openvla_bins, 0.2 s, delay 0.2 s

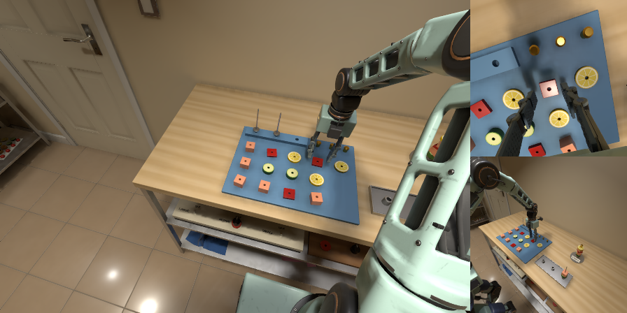R 293 -8 775, 0 63 78, 95 23 -19, 50. Base. Camera 660, 0 -63 -78

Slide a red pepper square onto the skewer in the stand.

129 134 135 130 128 131 93 128 128 128
